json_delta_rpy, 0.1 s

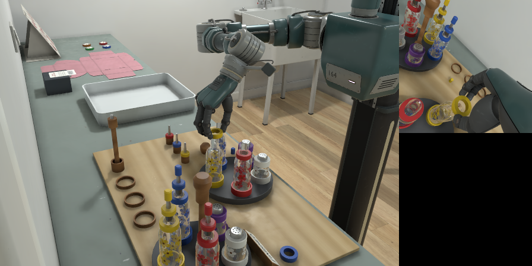R 531 23 193, 0 0 -100, 99 17 0, 32, tips 15 22 124, 24 69 125, 6 69 125, -10 42 56, -22 41 51. Base. Camera 930 747 621, -39 -79 -47, -90 44 0

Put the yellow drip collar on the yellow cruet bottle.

{"arm": {"position": {"x": 0.0, "y": 0.0, "z": -1.1}, "grip": 0.17}}
